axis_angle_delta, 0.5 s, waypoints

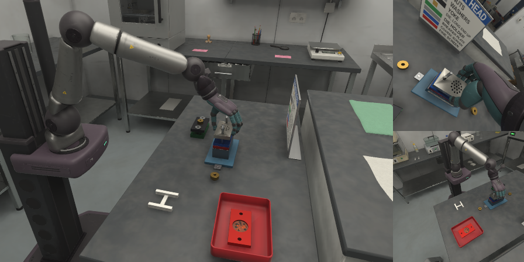R 636 50 104, -1 0 -100, 100 -6 -1, 50, tips 16 14 124, 21 79 125, 4 79 125, -12 78 122, -27 83 109. Base. Camera 647 -814 573, -11 87 -49, 99 13 1

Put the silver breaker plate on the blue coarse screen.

position: -0.1 0.0 -2.0; rotation: 0.60 -0.64 0.49 0.1; gripper: 5.5; thumb: 0.0 -0.3 0.0; index: 0.0 0.4 0.0; middle: 0.0 0.3 0.0; ring: 0.0 0.4 0.0; little: 0.0 0.3 0.0
base: 0.0 0.0 0.0
